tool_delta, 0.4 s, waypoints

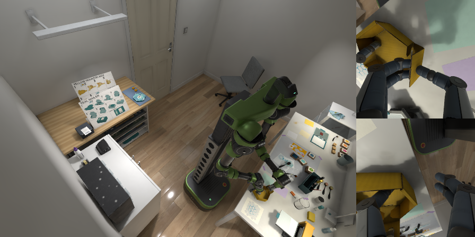R 831 1489 509, 11 94 32, -52 -21 83, 80, tips 0 -49 145, 12 48 147, -12 48 146. L 979 1463 488, -20 98 -7, 93 21 30, 0, tips 0 9 128, 12 -7 131, -12 -8 131. Base. Camera 2278, 7 76 65, 100 -10 0

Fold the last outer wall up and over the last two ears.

R502501505497500501499t500502501i500500500m500500500 L501489499500500500501t500496499i500504497m500504498 B500500500
